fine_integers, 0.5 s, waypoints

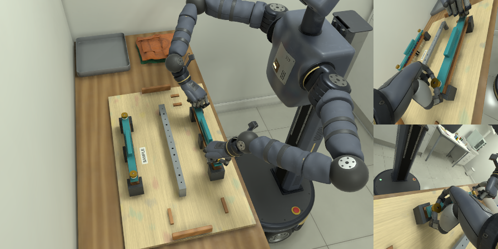R 423 -82 103, 0 0 -100, -69 72 0, 10, tips 17 29 106, 18 64 108, 6 45 63, -10 43 56, -22 42 51. L 427 214 102, 0 0 -100, -73 68 0, 11, tips 18 -29 106, 18 -64 107, 7 -45 63, -10 -42 57, -22 -41 51. Base. Camera 720 911 1143, -16 -65 -75, -97 23 1
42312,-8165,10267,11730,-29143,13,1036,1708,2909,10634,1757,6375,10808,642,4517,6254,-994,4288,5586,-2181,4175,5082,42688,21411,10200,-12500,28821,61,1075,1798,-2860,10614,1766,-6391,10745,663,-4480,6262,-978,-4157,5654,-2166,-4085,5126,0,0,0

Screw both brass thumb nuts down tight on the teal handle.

42453,-8352,10230,2306,-31331,-10,0,1740,3360,10394,1883,5629,10493,645,4484,6270,-1002,4326,5562,-2144,4174,5076,42855,21229,10191,-3110,31245,56,0,1732,-3071,10424,1882,-5768,10495,662,-4431,6324,-987,-4173,5638,-2145,-4125,5079,-6,-1,3
